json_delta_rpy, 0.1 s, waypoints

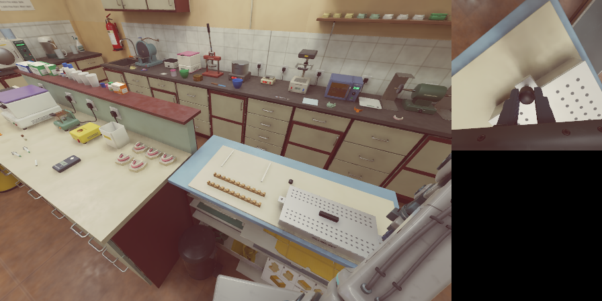R 393 -361 85, 0 0 -100, -67 74 0, 21. Base. Camera 7 165 724, 75 14 -64, 18 -98 0

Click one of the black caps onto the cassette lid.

{"arm": {"position": {"x": 0.0, "y": 0.0, "z": -14.0}, "rotation": {"roll": 0.0, "pitch": 0.0, "yaw": -0.2}, "grip": 0.00}, "base": {"forward": 0.2, "left": 0.0, "turn_left": 0.0}}
